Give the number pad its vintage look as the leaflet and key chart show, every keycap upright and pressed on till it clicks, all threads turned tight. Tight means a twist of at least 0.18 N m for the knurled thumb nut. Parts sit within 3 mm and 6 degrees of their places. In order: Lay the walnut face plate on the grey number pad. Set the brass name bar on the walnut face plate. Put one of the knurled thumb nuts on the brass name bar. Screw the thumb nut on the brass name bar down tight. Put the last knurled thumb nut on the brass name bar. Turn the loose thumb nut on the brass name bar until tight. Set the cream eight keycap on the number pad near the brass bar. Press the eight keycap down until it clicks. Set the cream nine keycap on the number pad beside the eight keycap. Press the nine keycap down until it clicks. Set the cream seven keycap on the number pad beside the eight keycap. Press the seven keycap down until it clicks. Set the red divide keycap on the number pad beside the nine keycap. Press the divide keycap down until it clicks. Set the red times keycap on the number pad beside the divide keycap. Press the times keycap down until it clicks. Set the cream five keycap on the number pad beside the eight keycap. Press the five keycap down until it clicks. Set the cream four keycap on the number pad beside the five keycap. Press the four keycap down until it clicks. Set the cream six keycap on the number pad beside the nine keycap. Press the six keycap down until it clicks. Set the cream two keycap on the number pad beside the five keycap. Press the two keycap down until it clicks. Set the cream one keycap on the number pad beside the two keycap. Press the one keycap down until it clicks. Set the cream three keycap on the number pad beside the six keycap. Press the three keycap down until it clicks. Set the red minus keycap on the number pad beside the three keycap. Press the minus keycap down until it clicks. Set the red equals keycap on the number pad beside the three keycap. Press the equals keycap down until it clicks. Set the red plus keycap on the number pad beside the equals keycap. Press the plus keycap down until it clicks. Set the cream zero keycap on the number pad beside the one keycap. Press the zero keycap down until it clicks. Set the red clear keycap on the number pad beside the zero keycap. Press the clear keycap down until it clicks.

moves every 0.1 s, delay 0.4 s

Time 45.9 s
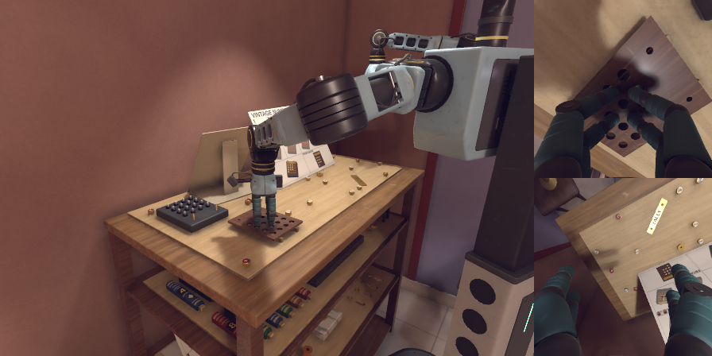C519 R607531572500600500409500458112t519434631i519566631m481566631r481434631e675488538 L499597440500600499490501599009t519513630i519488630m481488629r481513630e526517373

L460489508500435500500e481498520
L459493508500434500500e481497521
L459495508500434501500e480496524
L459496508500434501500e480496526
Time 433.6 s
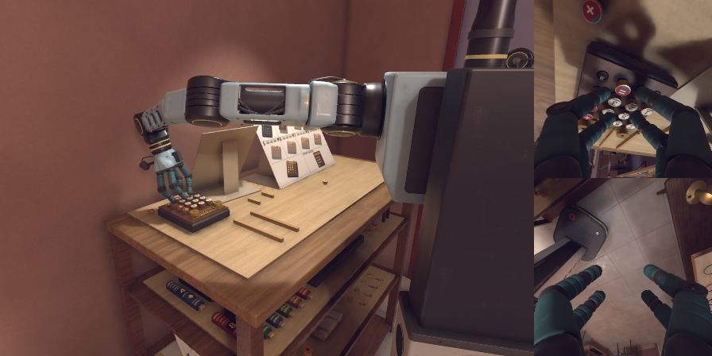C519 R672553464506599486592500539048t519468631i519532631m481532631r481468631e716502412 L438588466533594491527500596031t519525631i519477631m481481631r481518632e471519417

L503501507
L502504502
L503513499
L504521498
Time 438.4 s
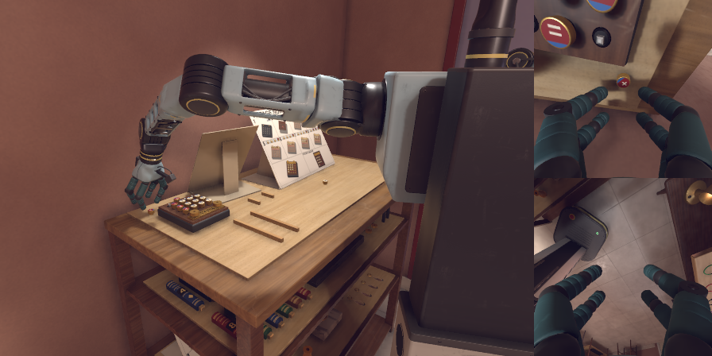C519 R672553464506599486592500539048t519468631i519532631m481532631r481468631e716502412 L411595466473595514453500412033t519525631i519475631m481475631r481524631e472510406

Lt500494500i500505500m500505500r500494500
Lt500494500i500505500m500505500r500494500
Lt500499500i500501500m500505500r500494500
Lm500505500r500494500
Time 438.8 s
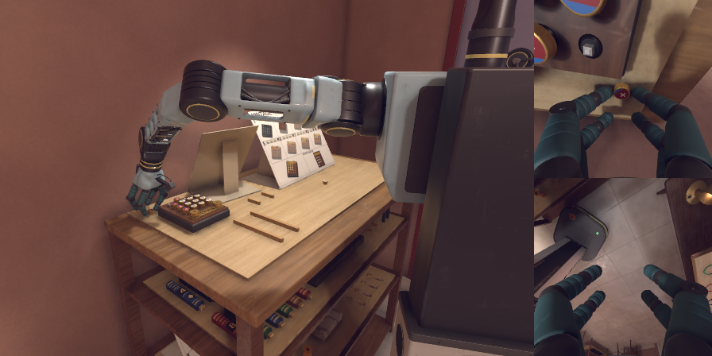C519 R672552464506599486592500539048t519468631i519532631m481532631r481468631e716502412 L411599466474595515451500413021t519518631i519480631m481480631r481518631e471513407

Lm500505500r500494500
Lm500505500r500494500
Lm500505500r500495500
Lm500505500
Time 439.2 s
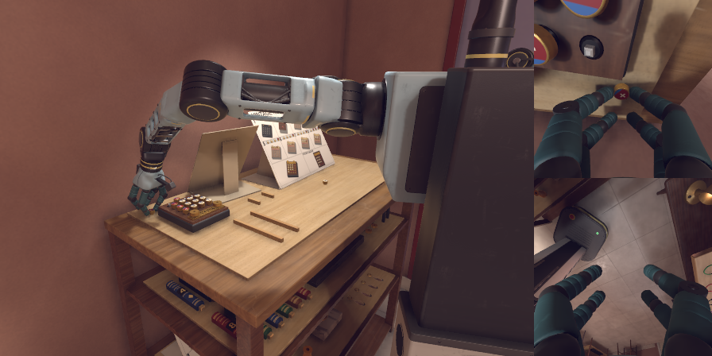C519 R672553464506599486592500539048t519468631i519532631m481532631r481468631e716502412 L411599466474595515451500413017t519515632i519482632m481486631r481512631e471513407

Lm500505500
Lt500494498i500508497m500507497r500493496
Lt500489496i500516494m500513493r500485492
Lt500486494i500521491m500518489r500480488
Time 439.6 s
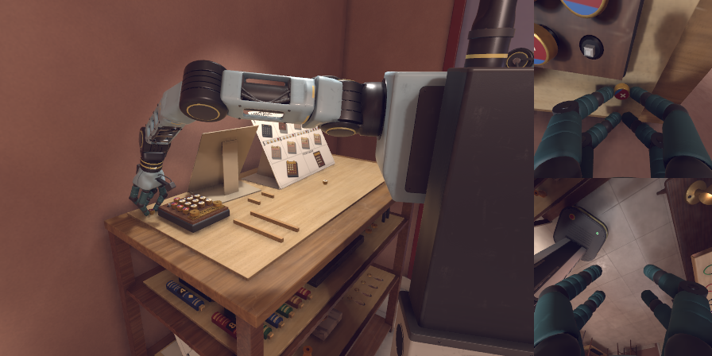C519 R672553464506599486592500539048t519468631i519532631m481532631r481468631e716502412 L411599466474595515451500413017t519515632i519482632m481490631r481506631e471513407

hold
L501497499i500521491
L501495499
L501489498499503500500
L502480498497508501500
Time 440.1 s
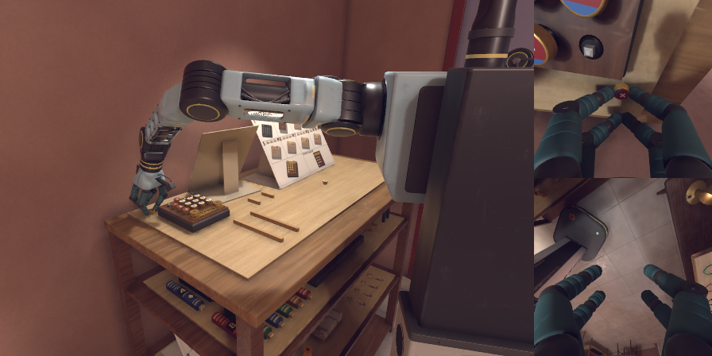C519 R672553464506599486592500539048t519468631i519532631m481532631r481468631e716502412 L411599466474595515451500413013t519513631i519483631m481493631r481504631e471513407

L504472497493519501500
L506468497488534502500
L508471496483547502500
L509477496480555502500e501499497
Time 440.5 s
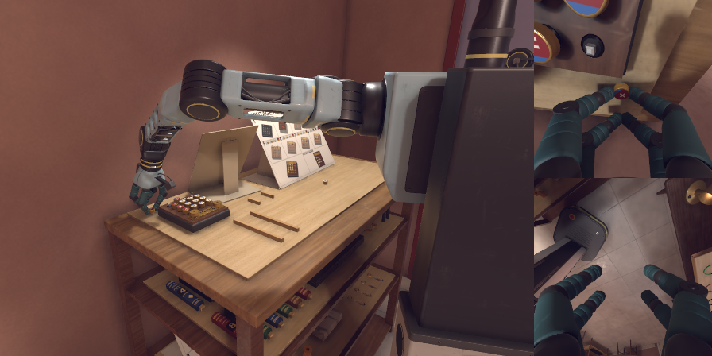C519 R672553464506599486592500539048t519468631i519532631m481532631r481468631e716502412 L411598466474595515450500413013t519513631i519483631m481493630r481504630e471512407

L509484495480559501500
L510488496480561499500
L510492495481562498500
L510494495481562497500
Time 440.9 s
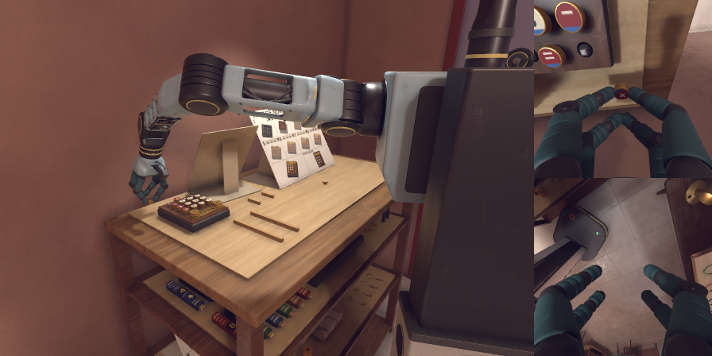C519 R672553464506599486592500539048t519468631i519532631m481532631r481468631e716502412 L412589465476596512426490433013t519513631i519483631m481493630r481504630e472509404

L510495495482562496500
L511496495483562494500e499503506
L511497495484562493500e499504505
L511497495485562492500e499505504
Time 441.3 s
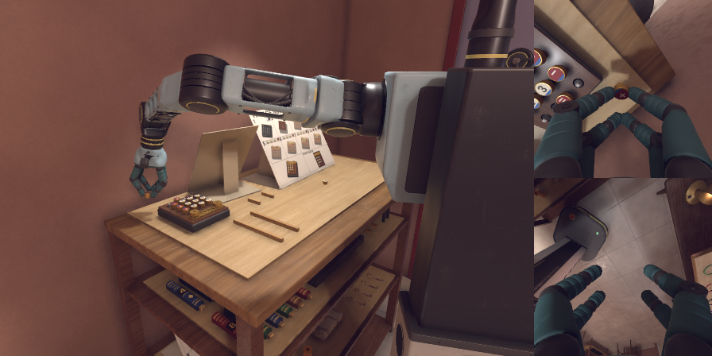C519 R672552464506599486592500539048t519468631i519532631m481532631r481468631e716502412 L415585464481598504402481498013t519513631i519483631m481493630r481504630e472509405

L511497495486562491500e499504505
L511498495487562489500e499504506
L511499495488563488500
L511499495488563487500
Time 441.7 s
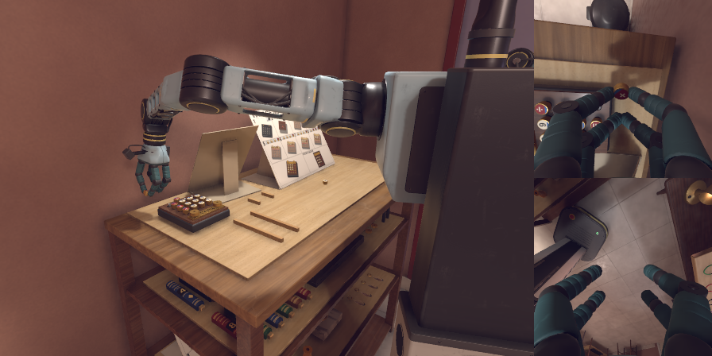C519 R672553464506599486592500539048t519468631i519532631m481532631r481468631e716502412 L419584463486599496424492565013t519513631i519483631m481493630r481504630e472510406

L511499495489562486500
L511498494490562484500
L511499494491561483500
L511499494492561482500e499506505
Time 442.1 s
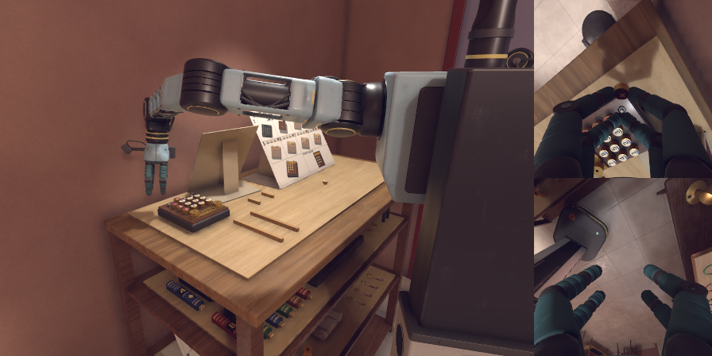C519 R672552464506599486592500539048t519468631i519532631m481532631r481468631e716502412 L422583461492599488484511598013t519513631i519483631m481493630r481504630e472511408

L511501495493560481500
L511503495494557481500
L509506496495549483500
L508509496496537487500
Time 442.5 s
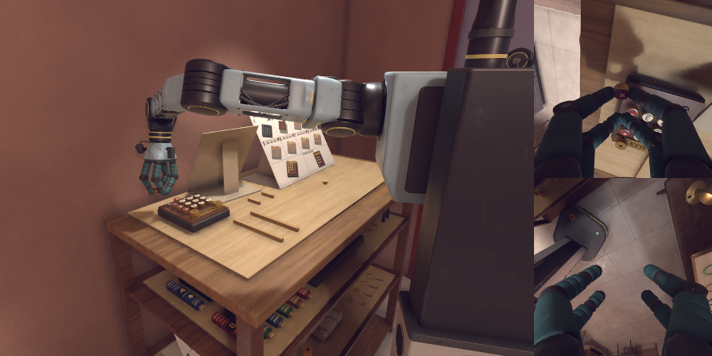C519 R672553464506599486592500539048t519468631i519532631m481532631r481468631e716502412 L426583460497598480553519583013t519513631i519483631m481493630r481504630e471511410

L505509497498524491500
L503506498499513495500
hold
hold
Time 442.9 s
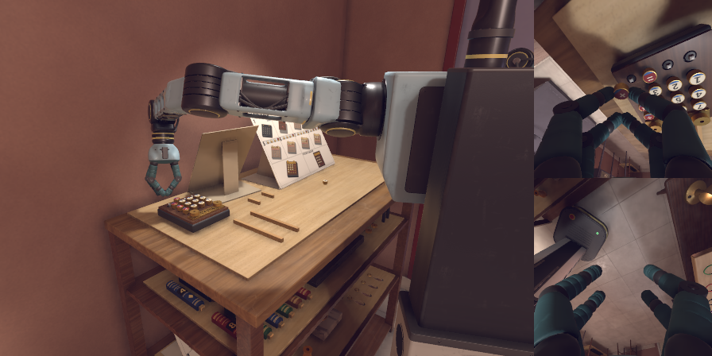C519 R672552464506599486592500539048t519468631i519532631m481532631r481468631e716502412 L429584458501596474592509538013t519513631i519483631m481493630r481504630e471513412

hold
hold
L501501498500501500500
L502504498
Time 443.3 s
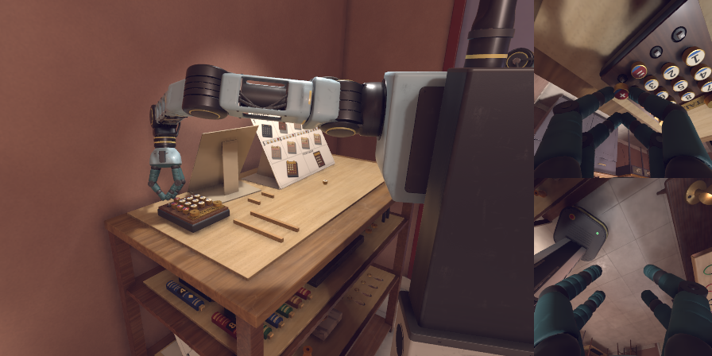C519 R672553464506599486592500539048t519468631i519532631m481532631r481468631e716502412 L430587458503595470599500511013t519513631i519483631m481493630r481504630e471514414

L502507498
L501509498500501500500
L501509498
L501508499
L501505499
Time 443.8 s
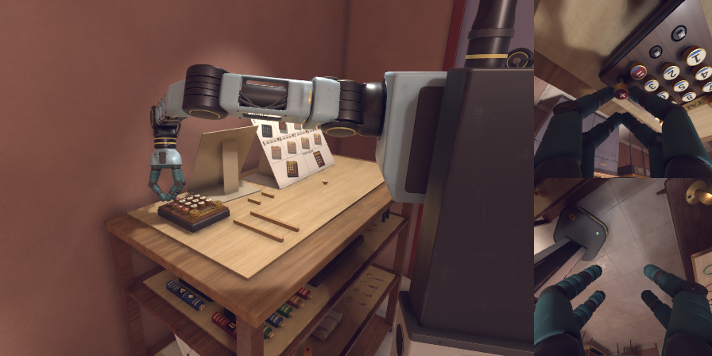C519 R672553464506599486592500539048t519468631i519532631m481532631r481468631e716502412 L430588457503595470600500510013t519513631i519483631m481493630r481504630e471514414

hold
hold
hold
Lt500491497i500516494m500513494r500486493
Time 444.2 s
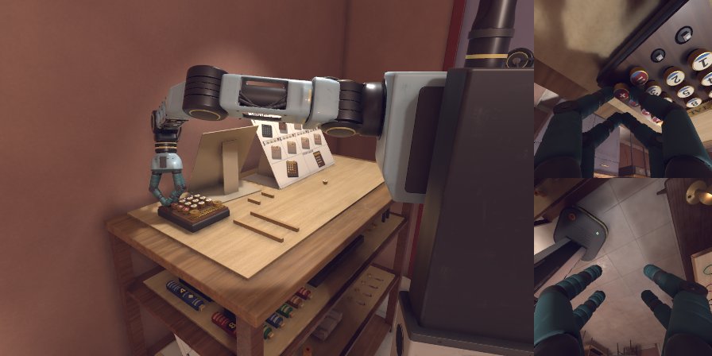C519 R672552464506599486592500539048t519468631i519532631m481532631r481468631e716502412 L430591457503595470600500509013t519513631i519483631m481493630r481504630e471514414

Lt500497499i500506498m500505498r500495498
L501498499t500501500i500499500m500499500r500501500
Lt500503500i500497500m500497500r500503500
L501496498t500505500i500495500m500495500r500505500
L500493498t500510500i500490500m500487500r500515500
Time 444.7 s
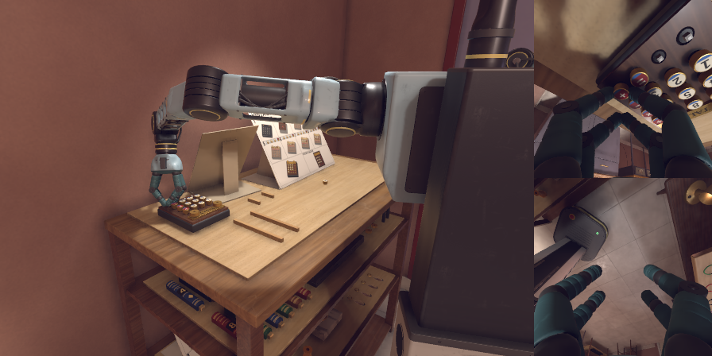C519 R672553464506599486592500539048t519468631i519532631m481532631r481468631e716502412 L430591457503595470600500509013t519513631i519483631m481493630r481504631e471514415

L499489498t500508500i500493500r500515500
L497486498t500507500i500499500
L491488498t500505500i500503500
L485491498t500500501m500498500
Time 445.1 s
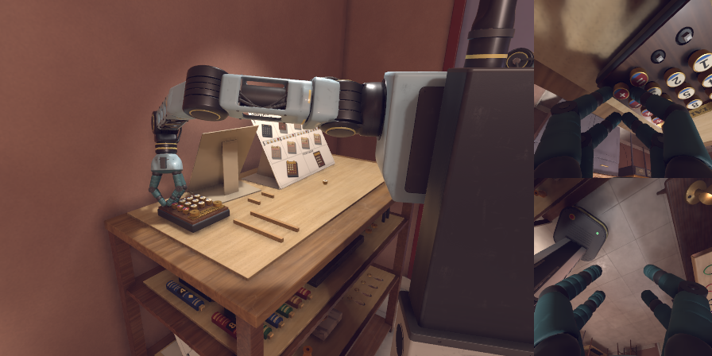C519 R672553464506599486592500539048t519468631i519532631m481532631r481468631e716502412 L430591457503595470600500509019t519516631i519480631m481490631r481507631e471514414

L484496498t500498500
L486499498
L492502498i500501500
L496504498
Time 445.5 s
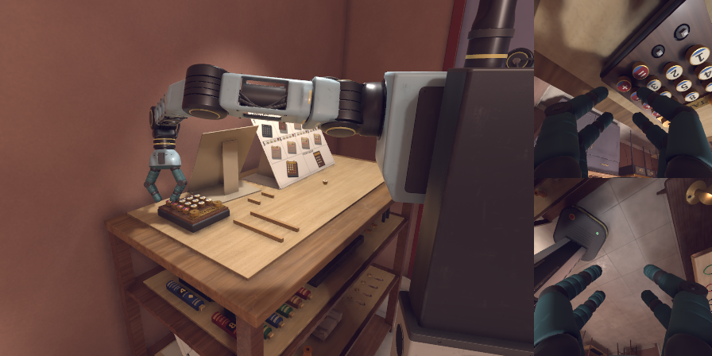C519 R672553464506599486592500539048t519468631i519532631m481532631r481468631e716502412 L429587457503595470600500509032t519524631i519475631m481479631r481521631e471514414

L500513497
L501520496
L501520496
L499516497t500502502
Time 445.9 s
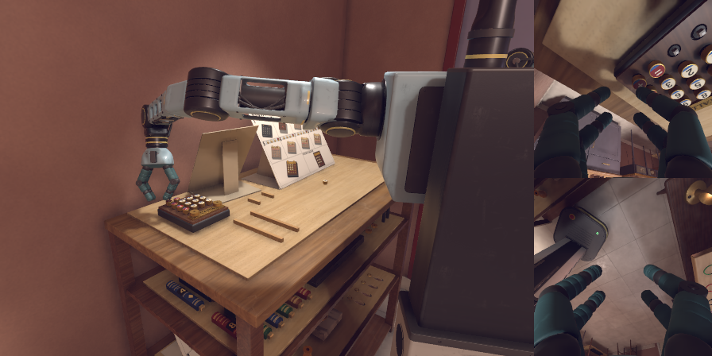C519 R671552464506599486592500539048t519468631i519532631m481532631r481468631e716502412 L425587457503595470600499509029t519523631i519477631m481478631r481522631e471515417

L496499499
L494483500t500507505e500500494
L495480500t500508504e500498495
L499483499499500501500t500504502
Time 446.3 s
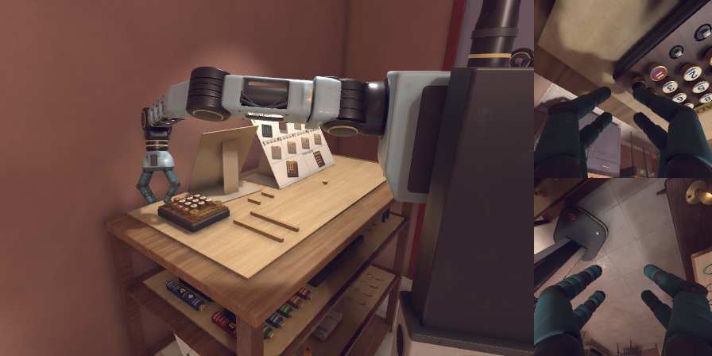C519 R673553464506599486592500539048t519468631i519532631m481532631r481468631e716501412 L425589457504596471600499509025t518519629i519478631m481478631r481522631e471515418

Lt500500499
Lt500498499
L502498499
hold
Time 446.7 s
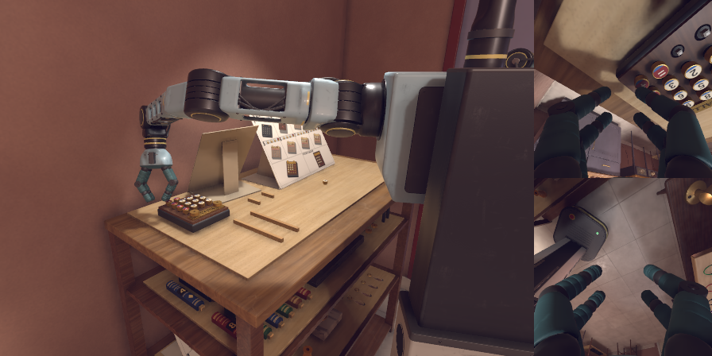C519 R671552464507599486592499539048t519468631i519532631m481532631r481468631e716502412 L423586457504596471600499509029t519523632i519478631m481478631r481522631e471515416

L505498496t500506500i500493500m500493500r500507500
L516493490500501500500
L533491483501503500500i500494500
L552493477502505500500
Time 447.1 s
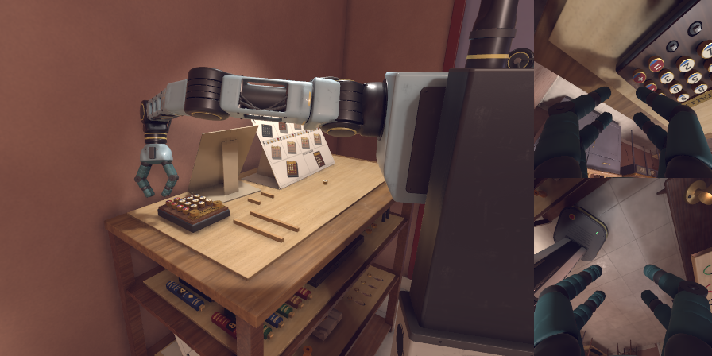C519 R672553464506599486592500539048t519468631i519532631m481532631r481468631e716502412 L424584457503595470600500509028t519523631i519478631m481478631r481522631e471515416

L568498477502506500500e511480448
L579502482501506500500e512484454
L584504492501505499500e510490468
L586504504501504499500e506493483
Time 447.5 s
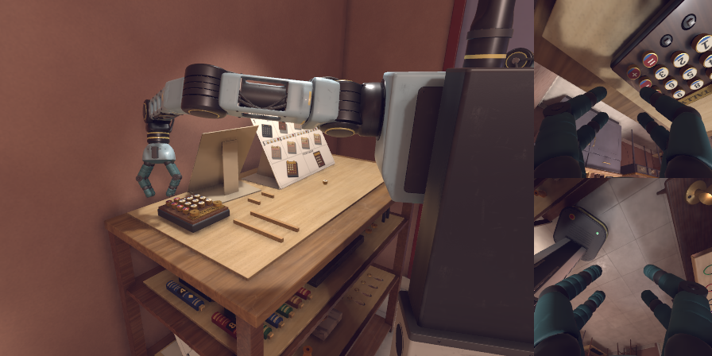C519 R671552464506599486592500539048t519468631i519532631m481532631r481468631e716502412 L428583455502595470600500508039t519528631i519472631m481472631r481528631e471512411

L585504516501504499500e500500501
L582503526e494506517
L579503534500503499500e489512532
L576503540500503499500e488517547
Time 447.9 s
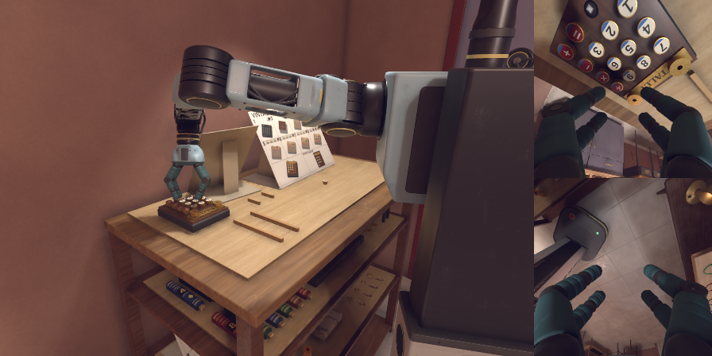C519 R672552464506599486592500539048t519468631i519532631m481532631r481468631e716502412 L447582449499596472600502501041t519529631i519471631m481471631r481529631e475506395

L574502545e489523557
L572502549501502499500e494528567
L571502552
L569502554501501499500
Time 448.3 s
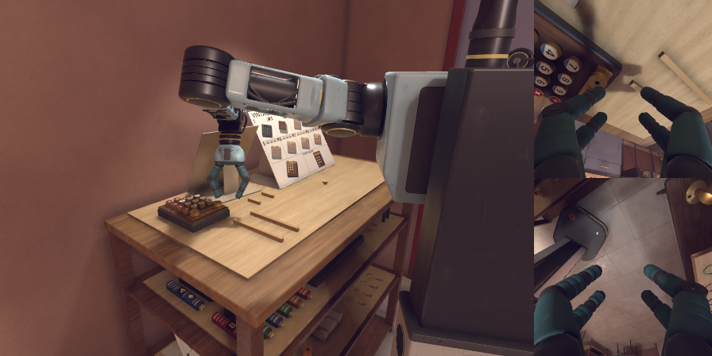C519 R672552464506599486592500539048t519468631i519532631m481532631r481468631e716502412 L477584456497596472600502497041t519529631i519471631m481471631r481529631e474507399

L568502555500501499500
L566502557500501499500
L565502558
L565502559501501499500e544529572
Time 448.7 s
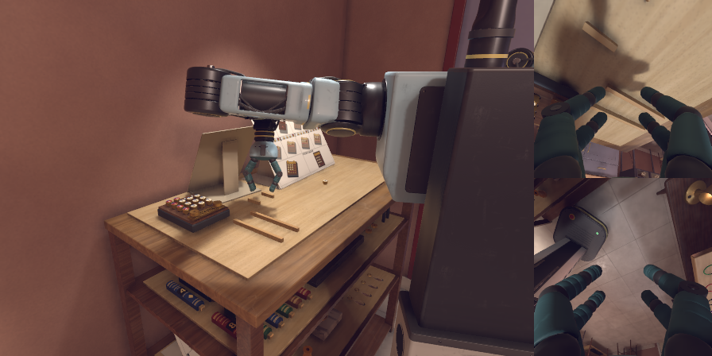C519 R672553464506599486592500539048t519468631i519532631m481532631r481468631e716502412 L500585471496596473600502494041t519529631i519471631m481471631r481529631e471515419

L564502560500501499500e552523568
L563503561e560518564
L561505559e566512559
L557507557500501500500
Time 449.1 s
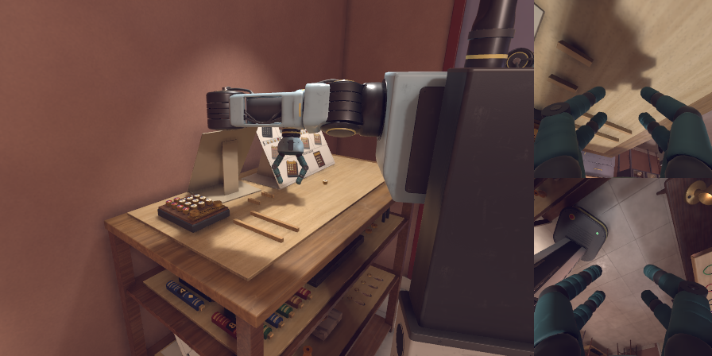C519 R672553464506599486592499539048t519468631i519532631m481532631r481468631e716502412 L521586490497596472600501493041t519529631i519471631m481471631r481529631e478527444

L548509548500501500500
L536511536500501500500
L523510522500500499500
hold
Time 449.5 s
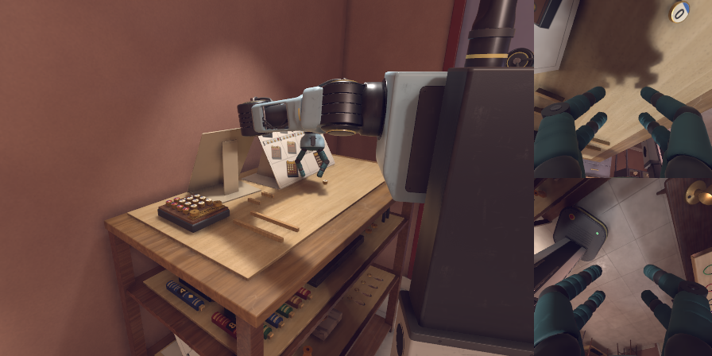C519 R672553464506599486592499539048t519468631i519532631m481532631r481468631e716502412 L542587510497596471600501492041t519529631i519471631m481471631r481529631e496534465

L504503504
hold
hold
hold
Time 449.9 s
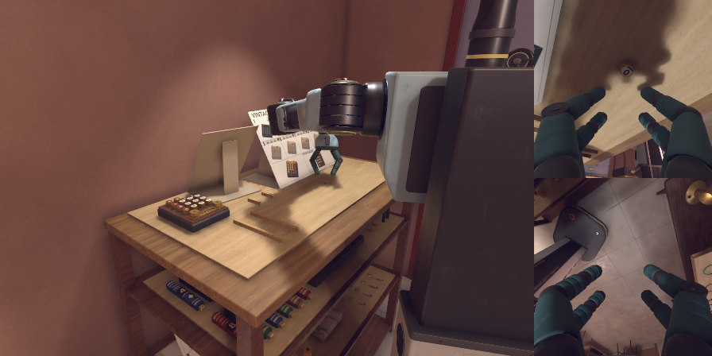C519 R672553464506599486592500539048t519468631i519532631m481532631r481468631e716502412 L555590523497595469600500491041t519529631i519471631m481471631r481529631e514535476

L500508499501498500500t500494500i500505500m500505500r500495500
L499517499501497500500
L499522499t500494500i500506500m500505500r500495500
L499520499t500494500i500506500m500505500r500495500
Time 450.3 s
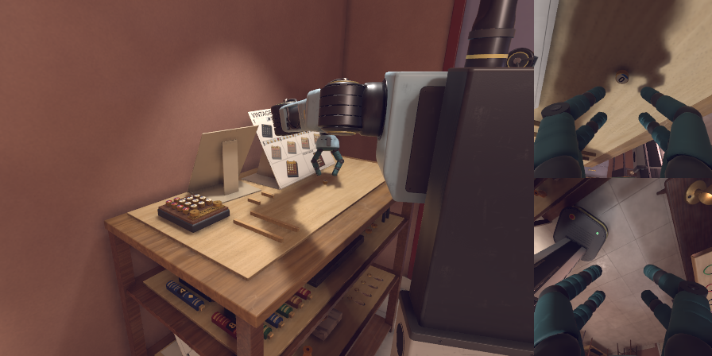C519 R672553464506599486592500539048t519468631i519532631m481532631r481468631e716502412 L556591525498595469600500492041t519529631i519471631m481471631r481529631e516535476

L499514499t500494500i500506500m500505500r500495500
Lt500494500i500506500m500505500r500495500
L500503499t500494500i500506500m500505500r500495500
Lt500494500i500506500m500505500r500495500
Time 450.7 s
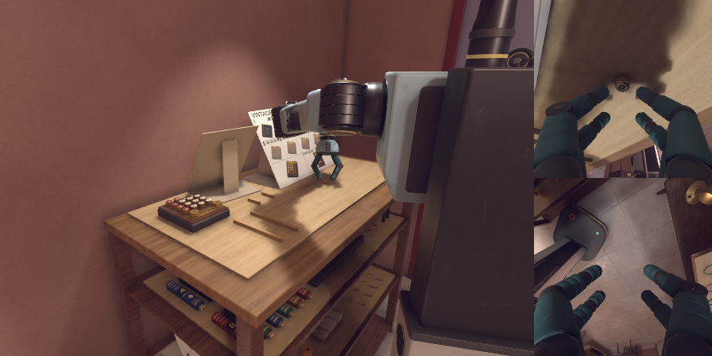C519 R672553464506599486592500539048t519468631i519532631m481532631r481468631e716502412 L556596525498595470600500494030t519523631i519476631m481476631r481524631e516537476

Lt500494500i500506500m500505500r500495500
Lt500500499i500501499m500505500r500495500
Lt500500499m500505500r500495500
L499500499m500505500r500495500
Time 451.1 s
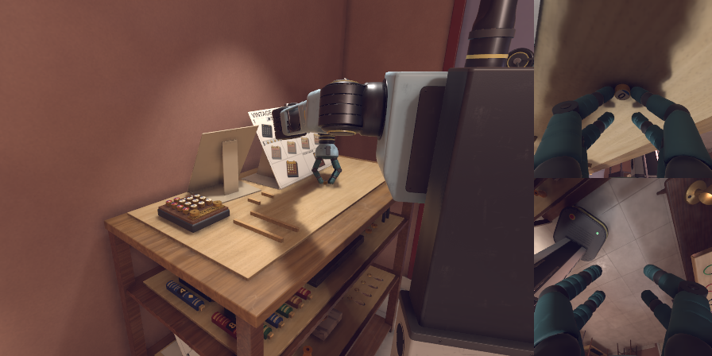C519 R672553464506599486592500539048t519468631i519532631m481532631r481468631e716502412 L556599525498595470600500494017t519516632i519482631m481481631r481519631e517538476

Lm500505500r500495500
Li500501500m500505500r500495500
Lm500505500r500495500
Lm500505500r500495500
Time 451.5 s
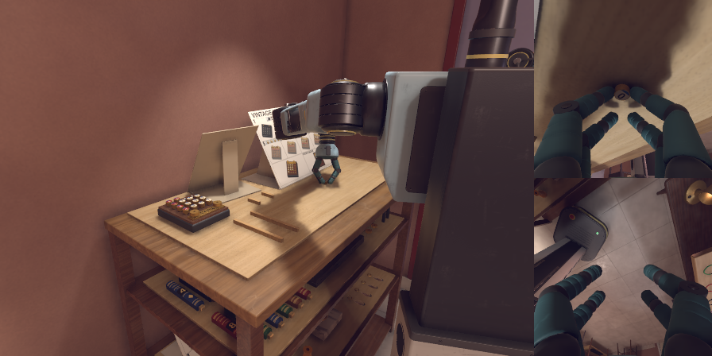C519 R672553464506599486592500539048t519468631i519532631m481532631r481468631e716502412 L556599525498595470600500494017t519515631i519482631m481487631r481513631e517538476

Lt500497499i500504499m500503499r500498499
Lt500492497i500511496m500509495r500491495
Lt500488495i500518492m500515491r500485491
Lt500487494i500520491m500517490r500483490
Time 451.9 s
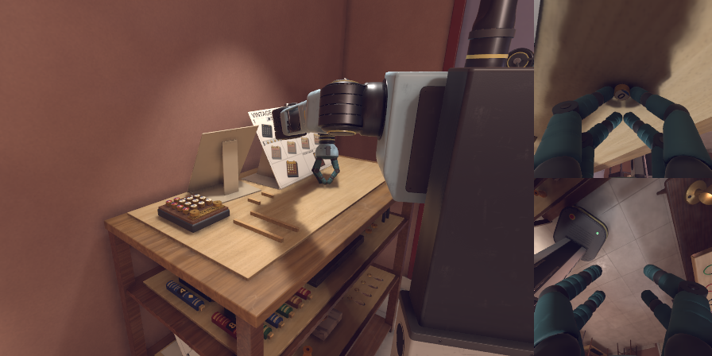C519 R672553464506599486592500539048t519468631i519532631m481532631r481468631e716502412 L556599525498595470600500494017t518515631i519482631m481492631r481508631e517538476

Lt500488495
hold
hold
L499499498
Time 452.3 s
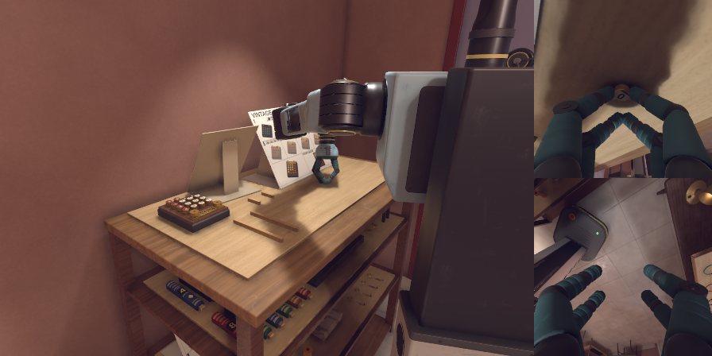C519 R672553464506599486592500539048t519468631i519532631m481532631r481468631e716502412 L556599525498595470600500494014t518513630i519484631m481495630r481506630e517538476

hold
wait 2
L500497499
L499494498500498500500
L493487494502493499500
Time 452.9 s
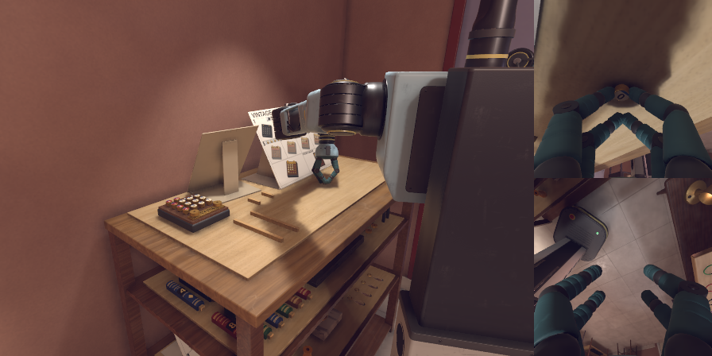C519 R672553464506599486592500539048t519468631i519532631m481532631r481468631e716502412 L556599525498595470600500494013t518513630i519484631m481495630r481505630e516538476

L484480487504486498500
L469473475506474496500
L454469462506463493500
L442470451505456491500
